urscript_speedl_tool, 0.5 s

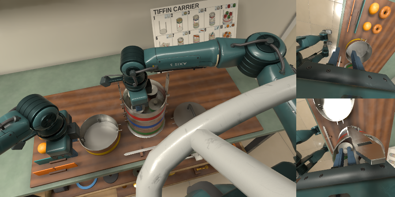R -42 556 343, 0 100 0, -23 0 97, 12. L -232 553 199, 1 100 1, -23 0 97, 36. Base. Camera 748, -1 83 55, 100 2 0

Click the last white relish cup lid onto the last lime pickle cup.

speedl(in_tool([0.001, -0.001, -0.009, 0.00, 0.01, 0.00]), a=5) # right
rq_move(199) # right
speedl(in_tool([-0.026, 0.005, 0.040, 0.00, 0.00, 0.00]), a=5) # left
rq_move(171) # left
set_base([0.000, 0.000, 0.000])
